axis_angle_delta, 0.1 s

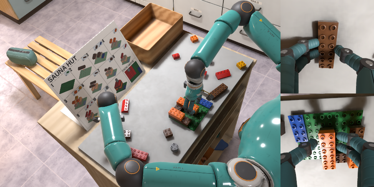R 395 -4 929, -1 0 -100, -2 100 0, 35, tips 0 -27 145, 12 25 146, -12 25 146. L 591 271 897, 0 1 -100, 58 -81 -1, 25, tips 0 21 145, 12 -22 146, -12 -21 146. Base. Camera 46 583 1951, 45 -40 -80, -77 -63 -13

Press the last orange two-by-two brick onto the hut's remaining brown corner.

right position: 0.8 -1.2 2.2; rotation: -0.07 -0.01 -1.00 0.8; gripper: 4.1; thumb: 0.0 -0.3 0.0; index: 0.0 0.4 0.0; middle: 0.0 0.4 0.0
left position: 0.0 0.0 0.0; gripper: 1.1; thumb: 0.0 -2.3 -1.0; index: 0.0 2.0 -0.8; middle: 0.0 2.1 -0.7
base: 0.0 0.0 0.0
